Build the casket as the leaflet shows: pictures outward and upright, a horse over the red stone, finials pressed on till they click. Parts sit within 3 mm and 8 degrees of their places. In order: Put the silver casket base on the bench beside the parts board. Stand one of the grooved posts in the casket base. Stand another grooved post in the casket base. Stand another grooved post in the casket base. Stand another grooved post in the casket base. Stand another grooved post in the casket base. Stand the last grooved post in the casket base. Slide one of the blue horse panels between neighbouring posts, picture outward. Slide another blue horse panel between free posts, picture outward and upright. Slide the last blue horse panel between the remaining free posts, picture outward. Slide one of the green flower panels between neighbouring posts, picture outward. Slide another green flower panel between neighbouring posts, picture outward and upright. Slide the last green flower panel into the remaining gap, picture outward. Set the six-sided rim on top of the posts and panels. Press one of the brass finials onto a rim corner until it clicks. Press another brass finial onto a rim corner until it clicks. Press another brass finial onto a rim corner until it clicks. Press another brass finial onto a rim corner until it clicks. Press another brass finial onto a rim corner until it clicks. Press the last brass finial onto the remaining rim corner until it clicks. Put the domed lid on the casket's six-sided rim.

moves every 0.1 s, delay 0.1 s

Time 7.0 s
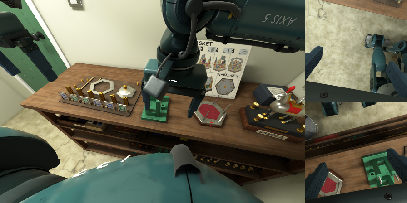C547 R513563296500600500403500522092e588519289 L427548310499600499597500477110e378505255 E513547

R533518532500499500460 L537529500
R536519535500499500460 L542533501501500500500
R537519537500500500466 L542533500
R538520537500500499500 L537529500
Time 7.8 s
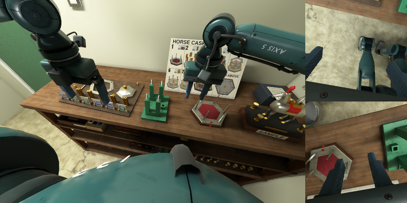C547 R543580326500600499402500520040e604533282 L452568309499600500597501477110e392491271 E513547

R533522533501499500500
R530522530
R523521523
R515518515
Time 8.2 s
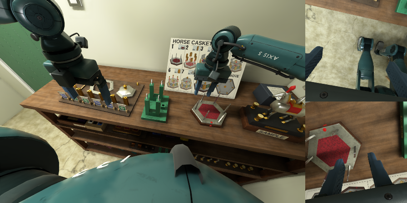C547 R556590339500600500402500519040e605537281 L453568310500600500597500477110e392491271 E513547

R507512507
hold
hold
hold
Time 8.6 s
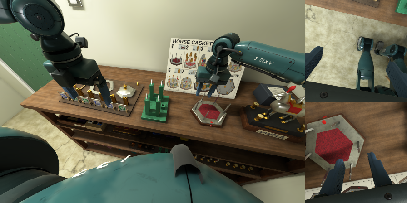C547 R558592340500600500402500519040e605539281 L453568310500600500597500477110e392491271 E513547

hold
R498506501499499500500
R496512501
R496517501
R498518501500499500500
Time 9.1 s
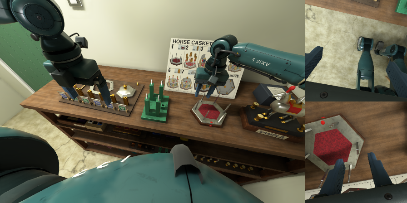C547 R557595341500600499402500518040e604541282 L453568310500600500597500477110e392491271 E513547

R499522500
R499526500
R500528500
R500527500
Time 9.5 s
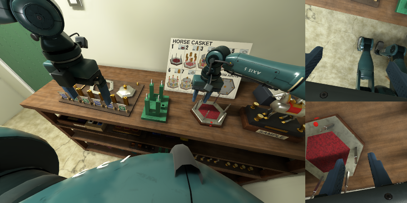C547 R556605341500600499402500518040e604546283 L453568310500600500597500477110e392491271 E513547

R500523500
R500518500
R500514499
R500510500
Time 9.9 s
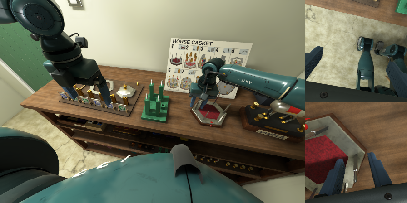C547 R556614341500600499402500518040e603549283 L453568310500600500597500477110e392491271 E513547

R500506500
hold
hold
R500500500500500499460
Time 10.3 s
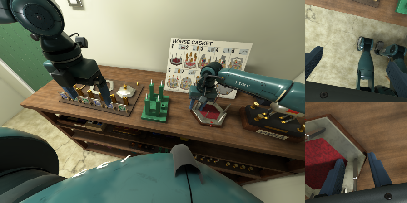C547 R556616341500600499402500518040e603550283 L453568310500600500597500477110e392491271 E513547

hold
hold
hold
hold
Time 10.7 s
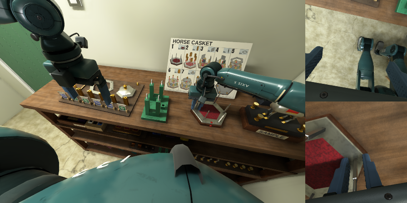C547 R556616341500600499402501518014e603550283 L453568310500600500597500477110e392491271 E513547

hold
hold
hold
R500500500500500499500
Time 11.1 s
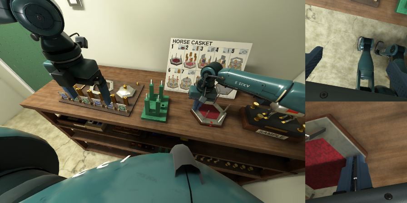C547 R556616341499600500402499518005e603550282 L453568310500600500597500477110e392491271 E513547

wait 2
R500492500
R500484500
R499473501
R499466501
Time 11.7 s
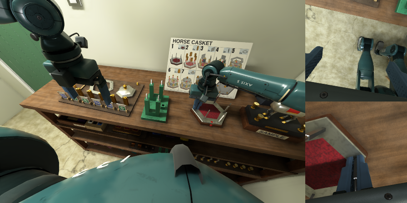C547 R556612340498600500402498518005e604548282 L452568310500600500597500477110e391491271 E513547

R497456500500501497500
R496453500500502497500
R494453500500503497500
R491457499500503497500
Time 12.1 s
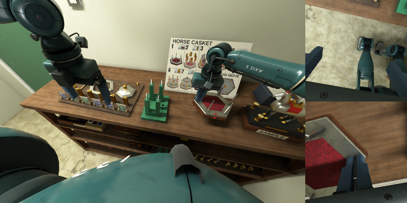C547 R554593341498600500402498521005e603541283 L452568310500600500597500477110e392491271 E513547

R489456499500504498500
R487456499500505498500
R486457499499506497500
R484458499499506497500
